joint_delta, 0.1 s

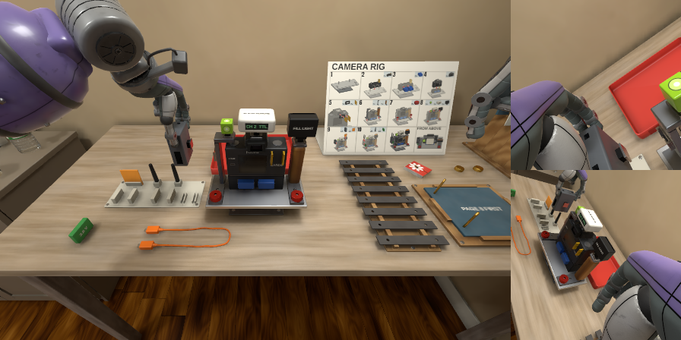R joints 154 83 -83 120 114 -85 4, 388 -272 320, 0 0 -100, 76 64 0, 22, tips 15 21 124, 15 72 125, 6 43 74, -10 40 66. L joints 119 45 -70 103 62 -88 55, 588 163 211, 0 0 -100, -100 -2 0, 54, tips 15 -13 125, 24 -82 125, 7 -82 125, -11 -43 56. Torso joints 371. Base. Head 0 40. Camera 189 0 440, 77 0 -64, 0 -100 0

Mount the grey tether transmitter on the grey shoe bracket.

R501500501500501499501501t500500500i500500500m500500500r500500500 L508445491485486492523485t502470494i499515498m499516496r500500500
